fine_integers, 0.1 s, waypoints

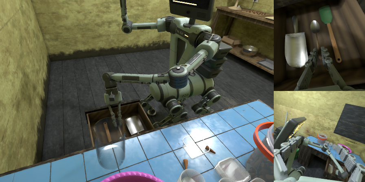R 371 -67 603, -32 94 -7, 94 33 5, 116. L 660 318 35, 0 56 -83, 100 0 0, 13. Camera 790 844 673, -32 -72 -62, -93 36 5
37094,-6712,60256,-9697,-14393,-9762,11600,66014,31817,3460,-18901,-18825,-5747,1303

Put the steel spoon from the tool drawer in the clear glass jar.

37072,-6716,60262,-9697,-14395,-9765,11600,66231,31353,12027,-18865,-20441,-5371,0
